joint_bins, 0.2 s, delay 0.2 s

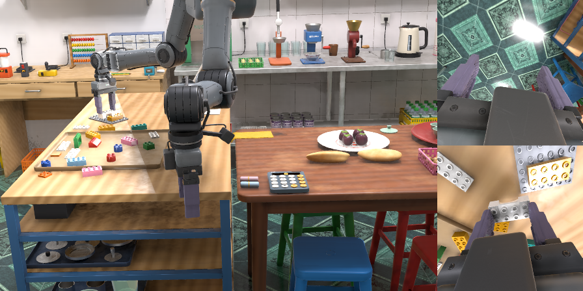R joints 11 10 42 72 -2 -88 12, 392 -569 925, 0 0 -100, -80 -60 0, 57. L joints 6 22 67 81 12 -104 -80, 203 737 1044, 0 0 -100, 0 -100 0, 94. Torso joints 656. Base. Camera 321 1832 1527, -16 -94 -31, -98 18 -3

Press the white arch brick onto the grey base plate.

139 146 135 96 124 139 120 127 128 128 128 128 128 128 128 255 128 128 128 128
